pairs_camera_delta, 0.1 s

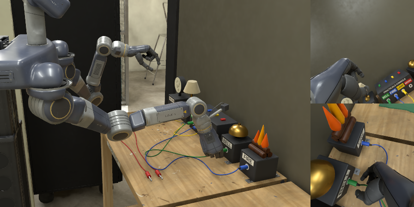R 257 194 1367, 28 47 84, 28 79 -54, 15, tips 15 25 124, 15 68 125, 7 43 73, -10 40 65, -22 39 59. L -4 -172 1500, 62 71 33, -76 65 1, 14, tips 15 -26 125, 15 -68 126, 6 -43 74, -10 -40 66, -21 -39 60. Base. Camera 676, 2 -94 -33

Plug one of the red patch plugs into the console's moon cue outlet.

R: position x=-8 y=-10 z=-6 rotation rx=+0.0 ry=-0.1 rz=+0.1 grip=-1 thumb thumb_x=+0 thumb_y=+1 thumb_z=+0 index index_x=+0 index_y=+0 index_z=+0 middle middle_x=+0 middle_y=+0 middle_z=+0 ring ring_x=+0 ring_y=+0 ring_z=+0 little little_x=+0 little_y=+0 little_z=+0 | L: position x=+1 y=+47 z=-26 rotation rx=-4.8 ry=-1.3 rz=+4.5 grip=+1 thumb thumb_x=+0 thumb_y=+0 thumb_z=+0 index index_x=+0 index_y=+0 index_z=-1 middle middle_x=+0 middle_y=+0 middle_z=+0 little little_x=+0 little_y=+0 little_z=-1 | base forward=+0 left=+0 turn_left=+0.0
